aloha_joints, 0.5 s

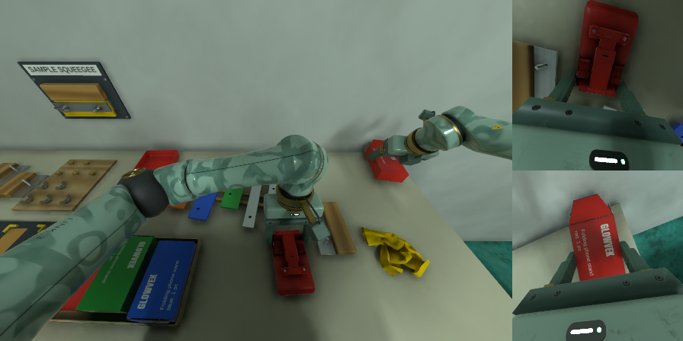R joints 120 64 -117 93 -123 60 -149, 644 -428 865, 52 -8 -85, -17 -99 -1, 77. L joints 85 0 -76 97 131 -131 -34, 383 -71 842, -20 -1 -98, -5 100 0, 73. Torso joints 203. Base. Camera 211 0 1237, 71 1 -71, 1 -100 0
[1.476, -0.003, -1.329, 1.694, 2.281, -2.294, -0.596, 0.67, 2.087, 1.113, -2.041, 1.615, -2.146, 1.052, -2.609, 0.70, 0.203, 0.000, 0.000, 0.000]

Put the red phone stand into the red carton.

[1.717, 0.214, -1.283, 1.737, 2.475, -2.243, -0.310, 0.58, 2.214, 1.131, -1.931, 1.627, -1.942, 1.297, -2.070, 0.66, 0.202, 0.000, 0.000, 0.000]
